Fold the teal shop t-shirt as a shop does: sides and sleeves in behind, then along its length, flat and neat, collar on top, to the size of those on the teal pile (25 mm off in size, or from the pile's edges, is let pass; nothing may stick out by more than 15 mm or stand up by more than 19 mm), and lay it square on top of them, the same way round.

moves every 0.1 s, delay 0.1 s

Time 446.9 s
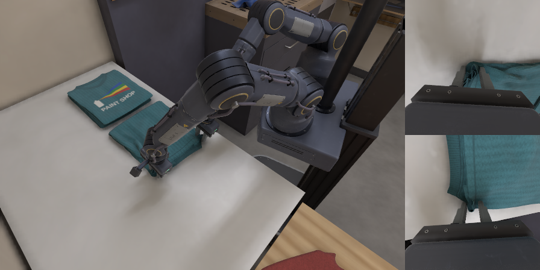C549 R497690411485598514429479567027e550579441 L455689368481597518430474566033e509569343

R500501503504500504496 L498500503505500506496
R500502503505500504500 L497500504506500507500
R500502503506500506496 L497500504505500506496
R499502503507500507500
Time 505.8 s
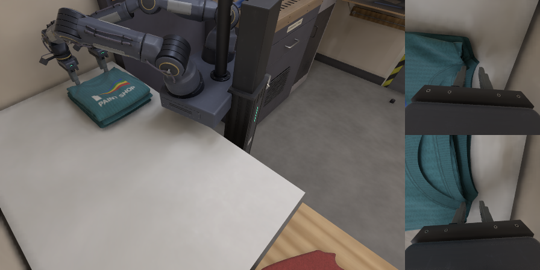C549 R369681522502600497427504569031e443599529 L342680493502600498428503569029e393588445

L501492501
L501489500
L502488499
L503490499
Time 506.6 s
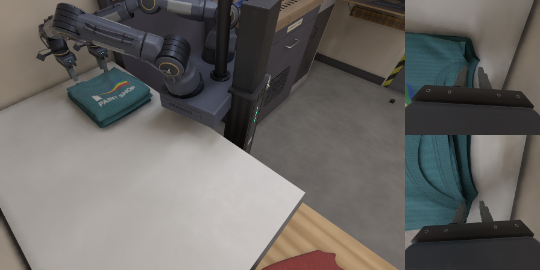C549 R369681522502600497427504569031e443599529 L343674491502600498428503569026e394584443

L507496476501500501497
L507498477
L506500477501500501497
L506502479
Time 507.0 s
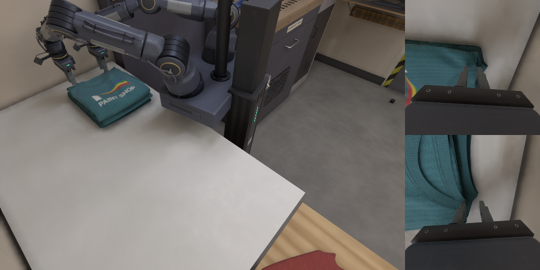C549 R369681522502600497427504569031e443599529 L345672481501600499428501569020e396578434

L505504483500500501497
L503504489
L503505495500500500497
L501506498
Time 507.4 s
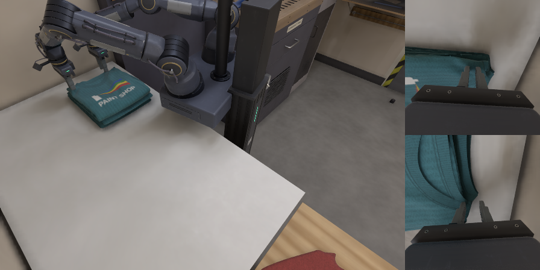C549 R369681522502600497427504569031e443599529 L346674474500600500428500569014e397576428

L501508500500500500497
L501507500
L501506500500500500497
L501503500
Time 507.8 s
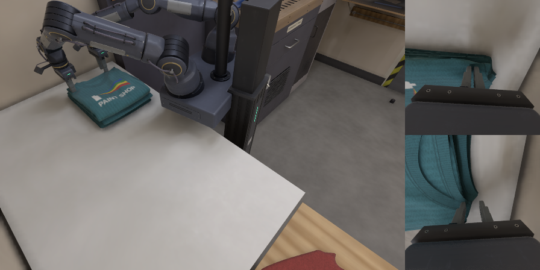C549 R369681522502600497427504569031e443599529 L347677473500600500428500569006e396578428

hold
hold
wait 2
L502500501
hold
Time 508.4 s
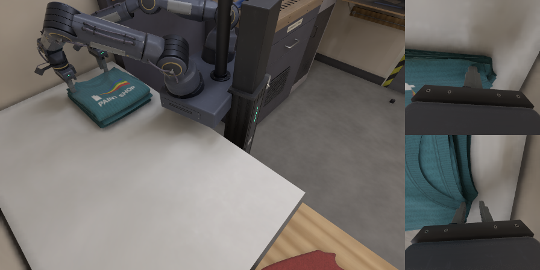C549 R369681522502600497427503569031e443599529 L347678473500600500428500569000e396578428

L501500501
hold
hold
hold
L501500500
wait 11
L501500501
hold
L500500502
L499500503
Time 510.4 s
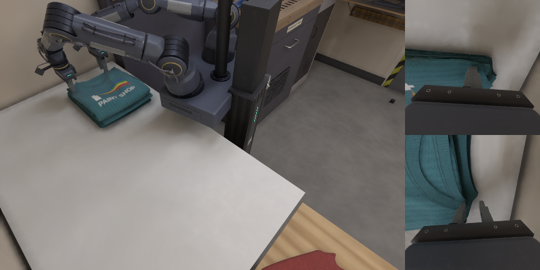C549 R369681522502600497427503569031e443599529 L347679473500600500428500569000e396579429

L499500503
L499500503
L499500503
L499500503
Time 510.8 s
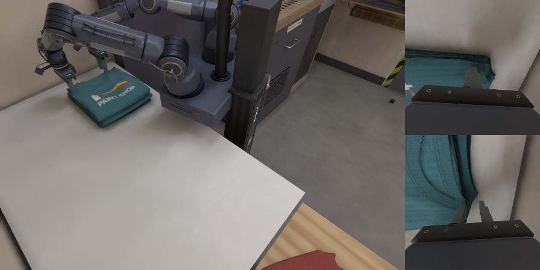C549 R369681522502600497427503569031e443599529 L346679474500600500428500569000e396579429

L499500503
L498500504
L498500504
L498499504
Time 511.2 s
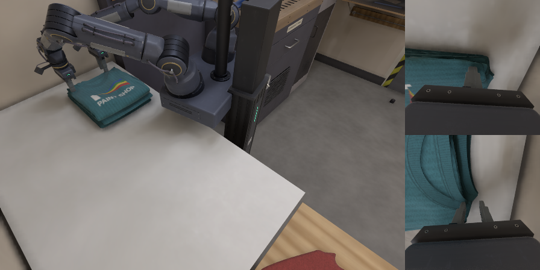C549 R369681522502600497427503569031e443599529 L345679476500600500428500569000e395580431

L499500504
L499500504
L499500503
hold
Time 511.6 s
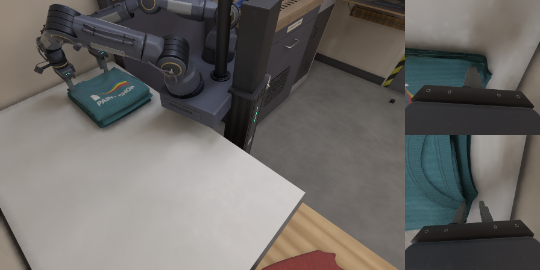C549 R369681522502600497427503569031e443599529 L344679477500600500428500569000e395581432

L500500502
hold
hold
hold
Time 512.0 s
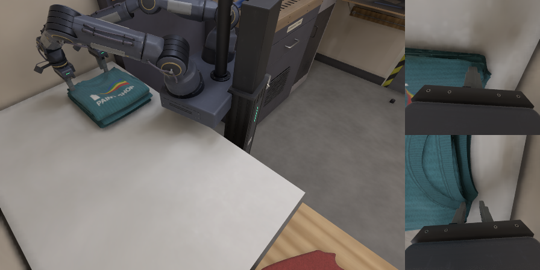C549 R369681522502600497427503569031e443599529 L344679477500600500428500569000e395582432

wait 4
L500499501
L499500502
L499500503
L499500502
L499500502
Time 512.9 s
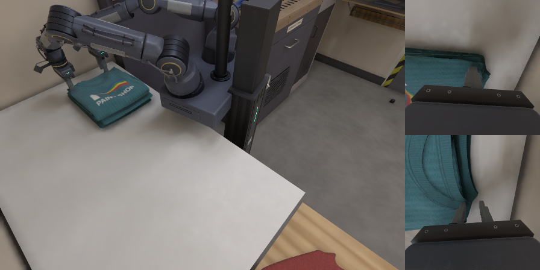C549 R369681522502600497427503569031e443599529 L343679478500600500428500569000e394582433

L500500502
L500500502
hold
hold
